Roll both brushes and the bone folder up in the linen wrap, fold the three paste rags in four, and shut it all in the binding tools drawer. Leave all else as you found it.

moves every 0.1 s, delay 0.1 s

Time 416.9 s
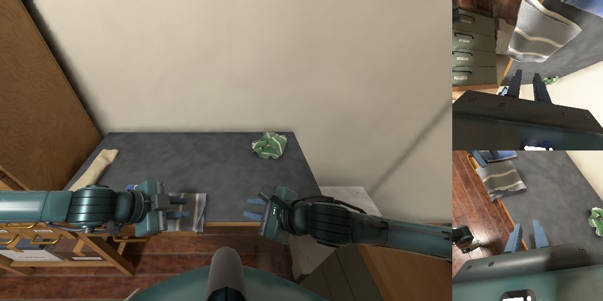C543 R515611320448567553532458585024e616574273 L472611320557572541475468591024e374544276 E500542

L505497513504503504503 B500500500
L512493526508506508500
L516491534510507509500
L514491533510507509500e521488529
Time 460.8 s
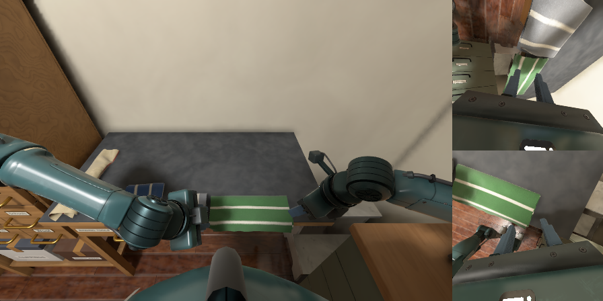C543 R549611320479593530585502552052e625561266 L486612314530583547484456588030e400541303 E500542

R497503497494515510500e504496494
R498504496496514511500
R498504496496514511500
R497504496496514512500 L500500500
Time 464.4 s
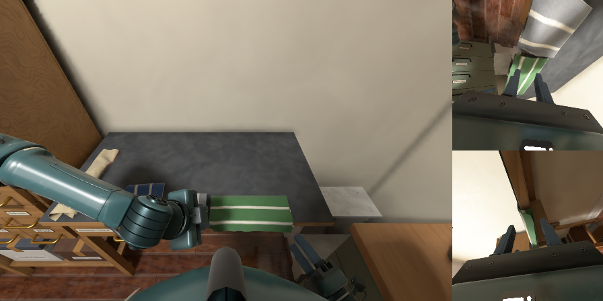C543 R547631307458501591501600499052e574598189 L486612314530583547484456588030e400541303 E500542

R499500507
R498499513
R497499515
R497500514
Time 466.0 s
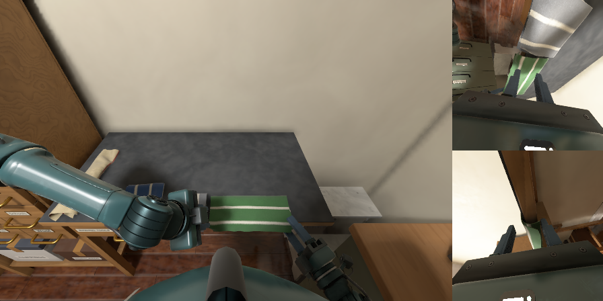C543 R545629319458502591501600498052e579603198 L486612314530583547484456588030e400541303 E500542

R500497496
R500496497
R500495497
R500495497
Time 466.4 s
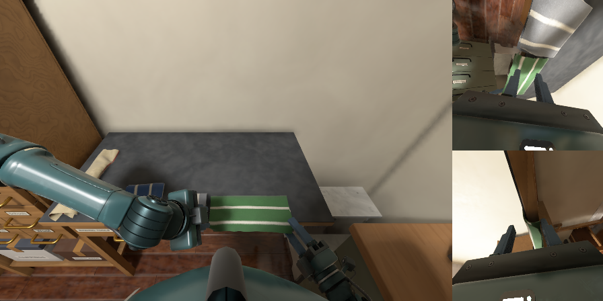C543 R545628317458502591501600498052e579602196 L486612314530583547484456588030e400541303 E500542

R500494497
R500493498
R500493499
R500493499
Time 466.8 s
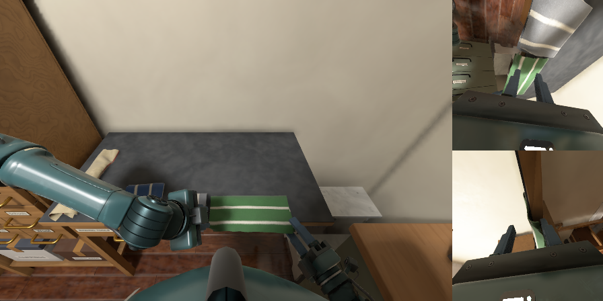C543 R545625316458502591501600498052e580600195 L486612314530583547484456588030e400541303 E500542

hold
hold
hold
hold
R500500500500500500496
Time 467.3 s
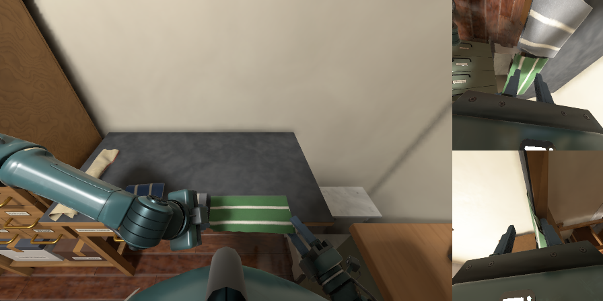C543 R545623316458502591501600498052e581600195 L486612314530583547484456588030e400541303 E500542

hold
R500500500500500500496
hold
R500500500500500500496
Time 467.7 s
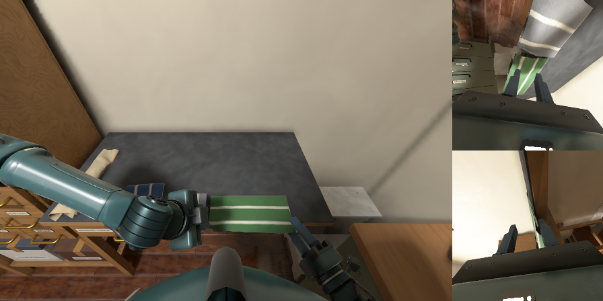C543 R545623316458502591501600498045e581600195 L486612314530583547484456588030e400541303 E500542

hold
R500500500500500500496
hold
R500500500500500500496
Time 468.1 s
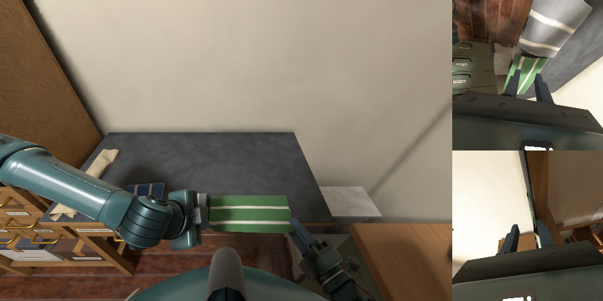C543 R545623316458502591501600498037e581600195 L486612314530583547484456588030e400541303 E500542

hold
R500500500500500500496
hold
R500500500500500500496
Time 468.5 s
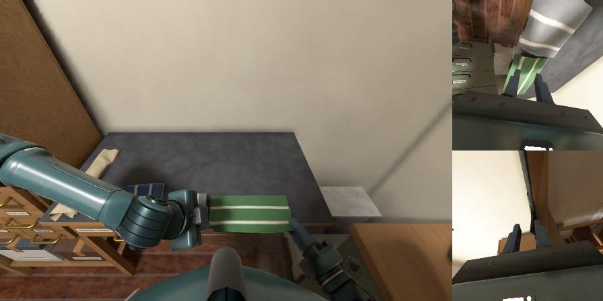C543 R545623316458502591501600498029e581600195 L486612314530583547484456588030e400541303 E500542

hold
R500500500500500500496
hold
R500500500500500500496
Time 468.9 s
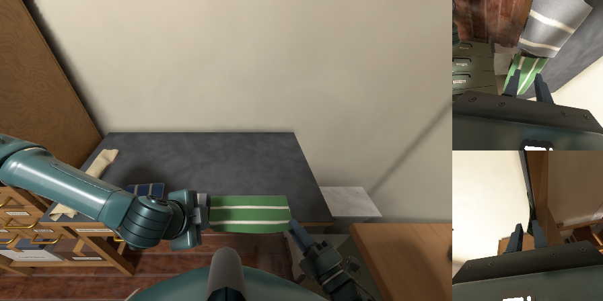C543 R545623316458502591501600498021e581600195 L486612314530583547484456588030e400541303 E500542

hold
R500500500500500500496
hold
R500500500500500500497
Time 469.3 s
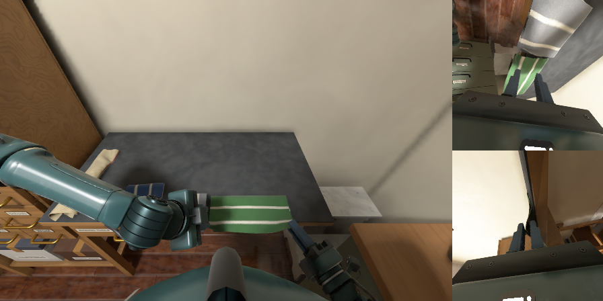C543 R545623316458502591501600498013e581600195 L486612314530583547484456588030e400541303 E500542

hold
R500500500500500500497
hold
R500500500500500500497
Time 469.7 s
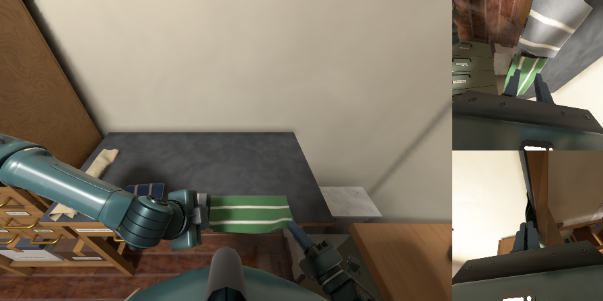C543 R545623316458502591501600498003e581600195 L486612314530583547484456588030e400541303 E500542

hold
hold
R500500500500500500506
hold
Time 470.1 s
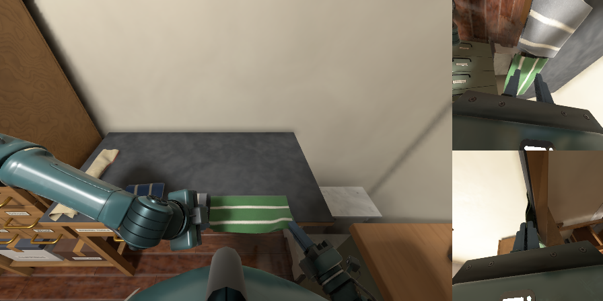C543 R545623316458502591501600498003e581600195 L486612314530583547484456588030e400541303 E500542

hold
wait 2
R499488504 L496493501499501496508
R498476509 L492486503497503492500
R497470511 L489482503497504491500
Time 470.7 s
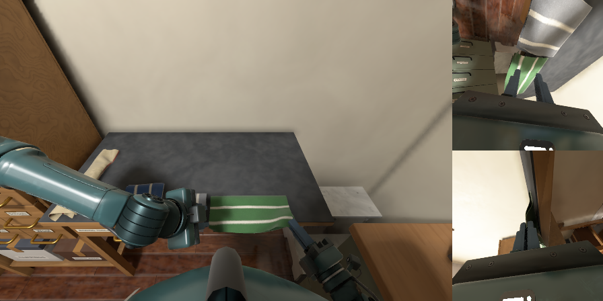C543 R544620317458502591501600498003e582600195 L485611314534582546483457589034e398541302 E500542

R497470511 L490482503497504491500
R497470511 L490482503497503491500
R496471511500500499500 L490483503497503490500
R495475510496496496500 L491486503497503491500
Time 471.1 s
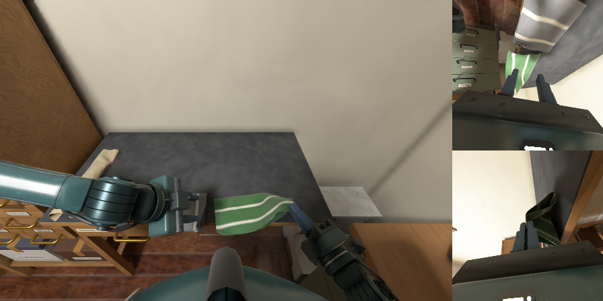C543 R543608321458502591501600498003e592598200 L481603316547579540483464592038e385536291 E500542

R494479508492492494500e568468550 L493489504498503492500
R493483507489490492500e571454563 L494491504498503493500
R493484507489490491500 L494492503497503493500
R493484506488490491500 L493492503497503493500e489496483
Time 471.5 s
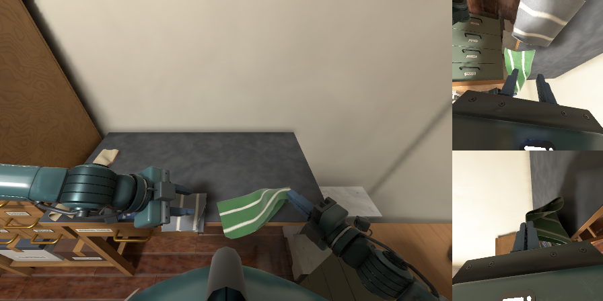C543 R540599324449517584511598487003e615587219 L477598317557574535483469594038e378534281 E500542

R494485506488490491500 L493492503498503493500e490499483
R495486505489491491500 L493492503498502494500e491502484
R496486505490491491500 L494492503498502494500e492501486
R496486505490491492500 L494493503498502494500e493503487
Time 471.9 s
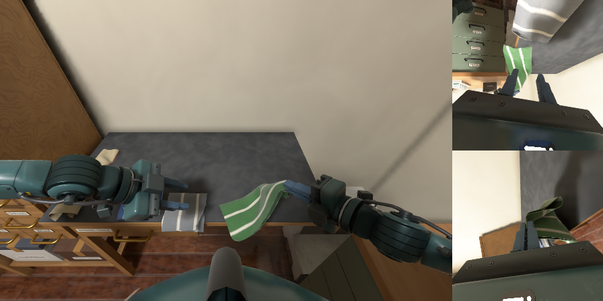C543 R538594326443538573526593473003e630565242 L475595318565569530484474595038e374533274 E500542

R496485505489491492500 L493492503498503494500
R495484505488491492500 L493492503498503494500
R494483504488490491500 L493491504498503493500
R492484502491488491500 L494492503498502493500
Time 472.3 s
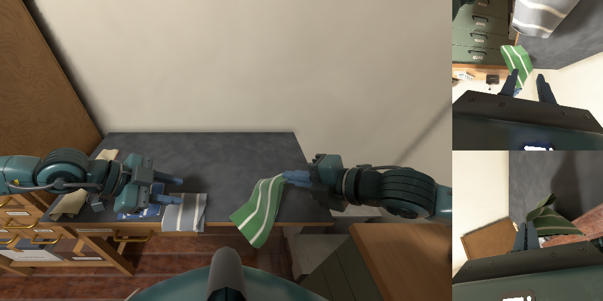C543 R537588329441555558541583463003e631556252 L472591320573564526485478596038e371534269 E500542

R492486499497487490500 L496494502498502494500
R492488498501487489500 L497495501499502495500
R493490499503487488500 L497496501499502496500
R493490499503486488500 L497496501498502495500
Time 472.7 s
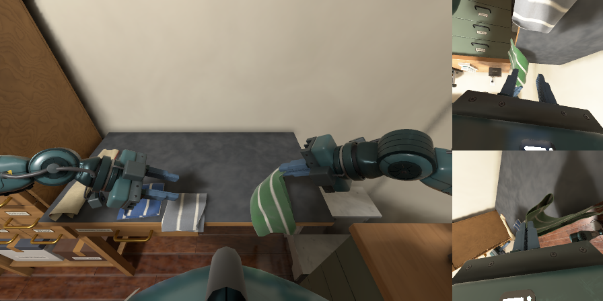C543 R534582328441567545560574469003e628557261 L470589321578558522486481597038e369536265 E500542

R494490499503487488500 L497496502498502495500
R494490499503487488500 L497495502499502495500
R494490499503487488500 L497495502499502496500
R494490499504487488500 L497496502498502496500
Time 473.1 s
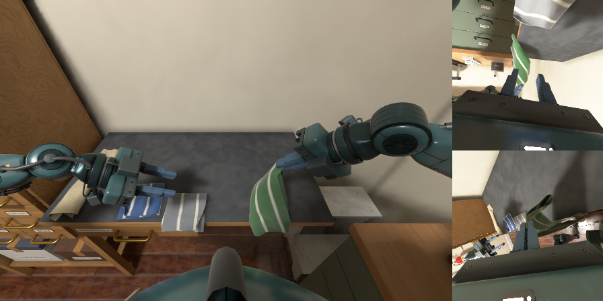C543 R531578328446575538577563485003e624557271 L469587321583553519488484598038e369539263 E500542

R494490500504487488500 L497496501498502495500
R494490500503487488500 L496496501498501495500
R494490499503487488500 L496495502499501495500
R495490499503487488500 L497495502499502495500
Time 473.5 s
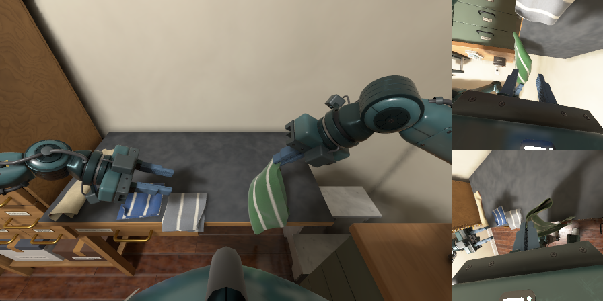C543 R529574328453582532587548503003e619556280 L467585322587548515489488599038e368540262 E500542

R495490499503487488500 L497495502498502495500
R495490500503487488500 L497495502498502496500
R495490500503486487500 L497496502499502496500
R495490500503487487500 L497496501499502495500
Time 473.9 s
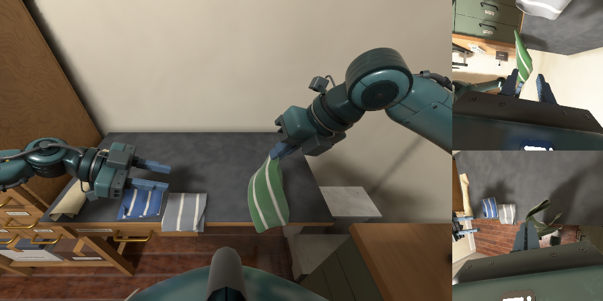C543 R527570327463589528592532523003e613552289 L466583323590542512491490599038e368541262 E500542

R495489500503487488500 L496495502498502495500
R495490500503486491500 L497496501498502496500
R495492499504484496500 L499497501499501496500
R495494499503483499500 L500498501499501496500
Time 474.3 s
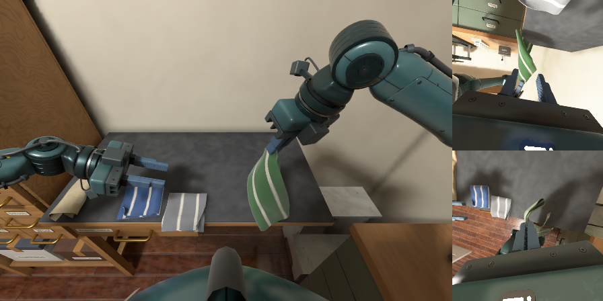C543 R525565327471593525589516542003e606547296 L465581323593536508494493600038e368542262 E500542

R495493499503483500500 L499498501499501497500
R494493499503483500500 L499498501499501497500
R494493498503482500500 L499498500499501497500
R494493498503482501500 L499498500499501497500
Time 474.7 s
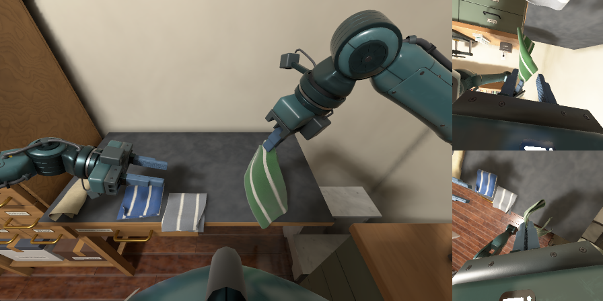C543 R522563327466592522576513564003e605547297 L464580324595532507495495600038e368543262 E500542

R495493499503482501500 L499498501499501497500
R495494499503483500500 L499498501499501497500
R495494498503483500500 L499498501499501497500
R495493498503483500500 L498498500499501497500
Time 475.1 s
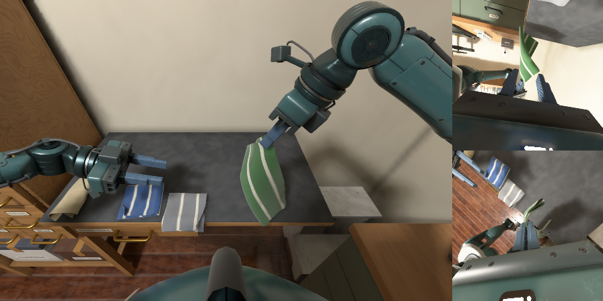C543 R520560326461591516557510582003e604547298 L464579324596528505496497600038e368544263 E500542

R495493499503483500500 L499498500499501497500
R495494499503482500500 L499498501499501497500
R495494498503482500500 L499498501499502497500
R495494498503483500500 L499498501499502497500
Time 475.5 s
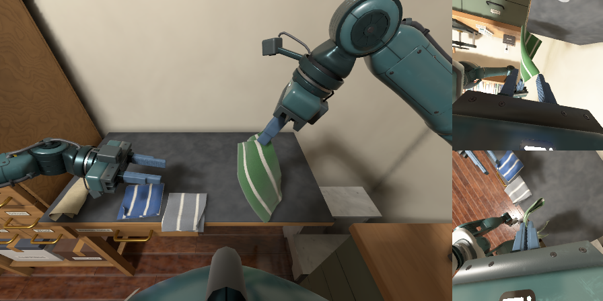C543 R518557325458590510534506594003e602547300 L463578324597523503497498600038e369544263 E500542

R495493498503483500500 L499498500499501497500
R495493498503482500500 L499498500499501496500
R496493498503482500500 L499498501499501496500
R496495499502486500500 L499499501
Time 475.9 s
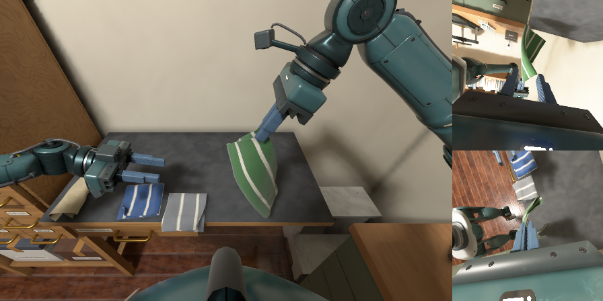C543 R516554325456590503509502600003e599547302 L463578324598518501500500600038e369545264 E500542

hold
hold
hold
hold
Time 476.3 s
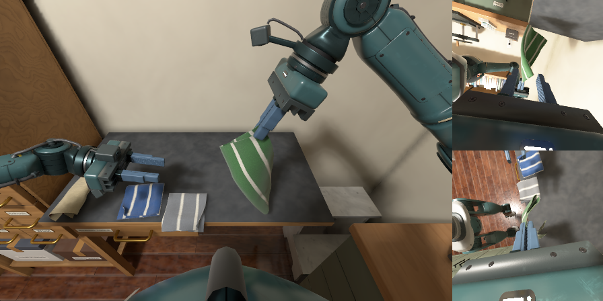C543 R515553324456590500500500600003e597546303 L463577325598517500500500600038e369545264 E500542

hold
hold
hold
hold
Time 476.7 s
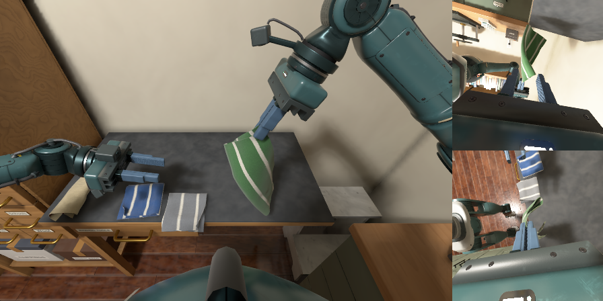C543 R515553324456590500500500600003e597546303 L463577325598517500500500600038e369545264 E500542

hold
hold
hold
hold
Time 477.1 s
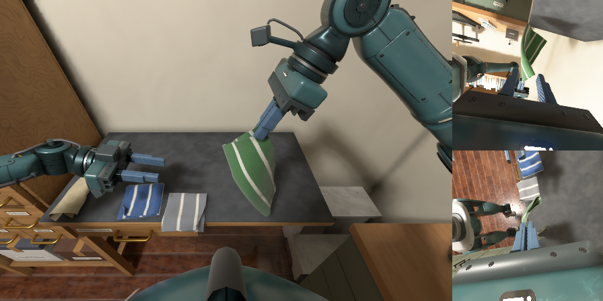C543 R515553324456590500500500600003e597546303 L463577325598517500500500600038e369545264 E500542

hold
hold
hold
hold
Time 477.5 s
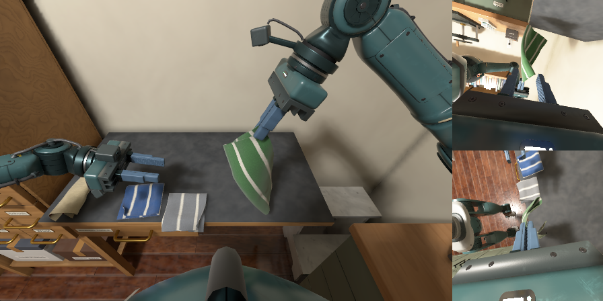C543 R515553324456590500500500600003e597546303 L463577325598517500500500600038e369545264 E500542

hold
hold
hold
hold
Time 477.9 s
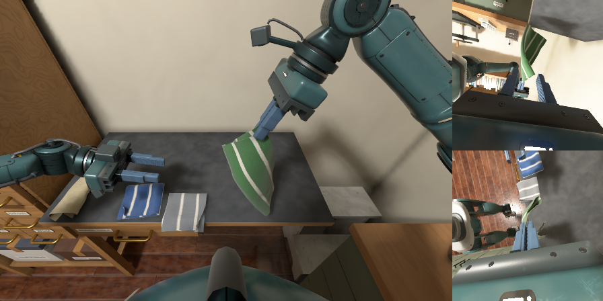C543 R515553324456590500500500600003e597546303 L463577325598517500500500600038e369545264 E500542

hold
hold
hold
hold
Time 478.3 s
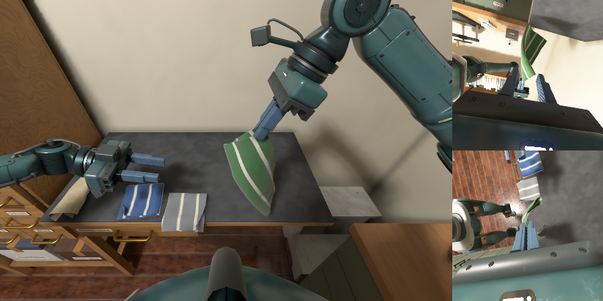C543 R515553324456590500500500600003e597546303 L463577325598517500500500600038e369545264 E500542

hold
hold
hold
hold
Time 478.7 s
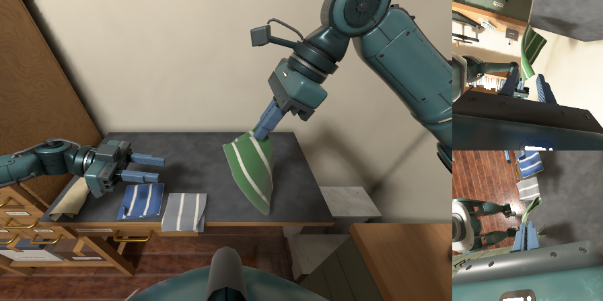C543 R515553324456590500500500600003e597546303 L463577325598517500500500600038e369545264 E500542

hold
hold
hold
hold
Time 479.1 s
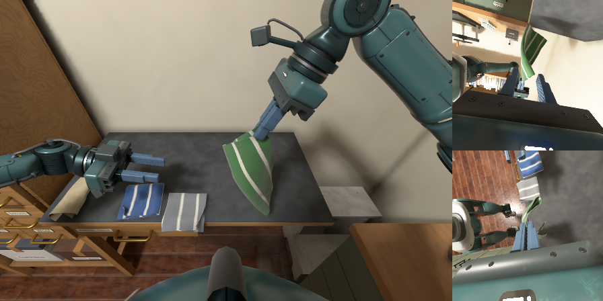C543 R515553324456590500500500600003e597546303 L463577325598517500500500600038e369545264 E500542

hold
hold
hold
hold
